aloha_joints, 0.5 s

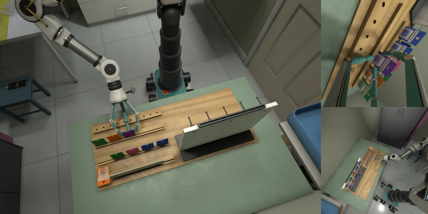R joints 35 71 -90 115 -20 -39 98, 527 -286 40, 73 11 -67, 66 10 74, 40, tips 0 -9 200, 31 17 200, -31 18 200. Torso joints 457. Base. Camera 851 -149 889, -44 3 -90, 13 99 -4
[0.612, 1.232, -1.569, 1.999, -0.353, -0.684, 1.719, 0.23, 0.000, -0.009, 0.200, 0.031, 0.017, 0.200, -0.031, 0.018, 0.200, 0.457, 0.000, 0.000, 0.000]

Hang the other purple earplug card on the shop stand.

[0.611, 1.232, -1.568, 1.999, -0.353, -0.685, 1.719, 0.18, 0.000, -0.009, 0.200, 0.025, 0.014, 0.201, -0.025, 0.014, 0.201, 0.457, 0.000, 0.000, 0.000]
